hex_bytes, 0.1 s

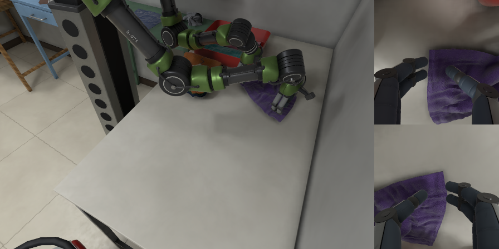R 364 595 603, 4 100 3, -77 5 -63, 28, tips 0 -23 145, 12 22 146, -12 22 147. L 266 605 795, 5 100 2, 94 -5 33, 28, tips 0 23 145, 12 -22 147, -12 -22 146. Base. Camera 659, 0 76 65, 100 0 0

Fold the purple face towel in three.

7FA80783C8018067C3C608008008008008008008008008008047FA83E800800800C6A800800800800800800800800800800800800
